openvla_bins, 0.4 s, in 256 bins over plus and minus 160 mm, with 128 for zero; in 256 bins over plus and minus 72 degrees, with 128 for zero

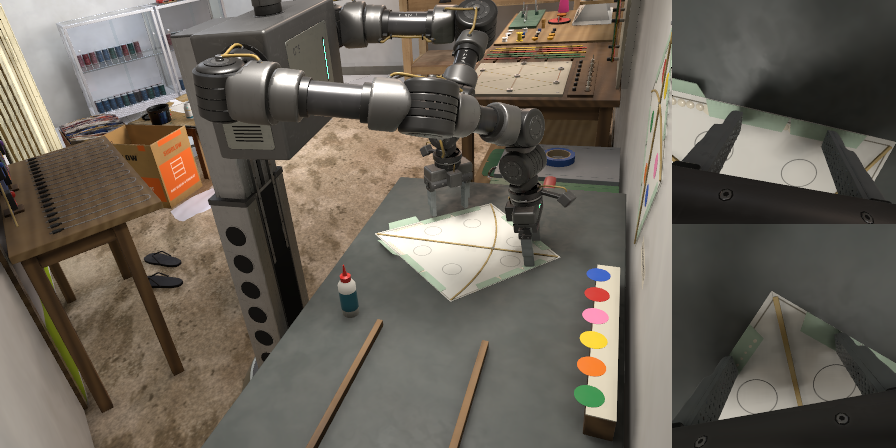R 439 53 1175, 26 86 44, -42 51 -75, 94. L 291 -45 1354, 14 85 50, 95 -25 17, 78. Base. Camera 713, -14 -85 -50

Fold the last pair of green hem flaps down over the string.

128 128 128 128 128 128 219 57 142 115 122 93 107 210 128 128 128
